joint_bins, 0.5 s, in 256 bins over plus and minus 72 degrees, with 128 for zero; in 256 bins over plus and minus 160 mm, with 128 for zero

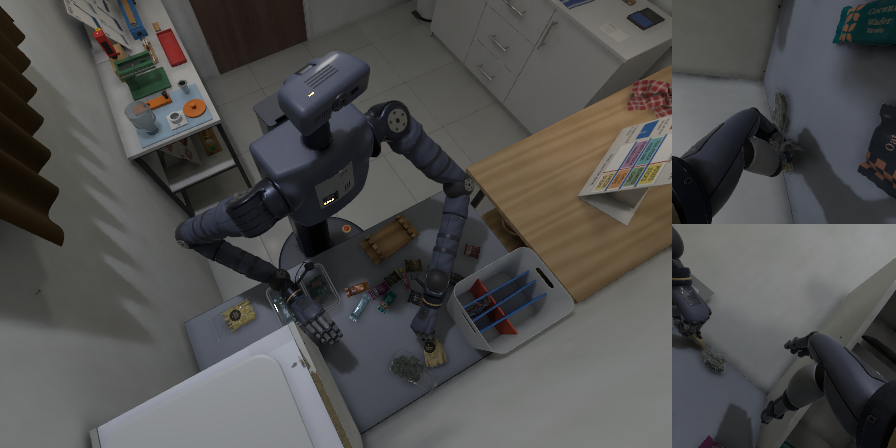R joints -44 33 -10 129 -100 -24 114, 371 -233 160, 79 4 -62, 61 13 78, 96, tips 15 -12 123, 21 106 124, 4 106 125, -13 107 122, -28 104 102. L joints 47 28 -80 83 40 -25 -35, 579 19 42, 61 2 -79, -3 100 0, 0, tips 16 -41 122, 17 -52 123, 7 -45 62, -10 -43 56, -22 -42 51. Torso joints 749. Base. Camera 516 -277 1274, -34 23 -91, 62 79 -3

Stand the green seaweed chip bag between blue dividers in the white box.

128 128 128 128 128 128 128 255 128 128 128 128 128 128 128 128 128 128 128 128 128 128 128 145 135 130 148 141 110 132 0 128 127 129 128 129 127 128 128 128 128 128 128 128 128 128 128 128 128 128
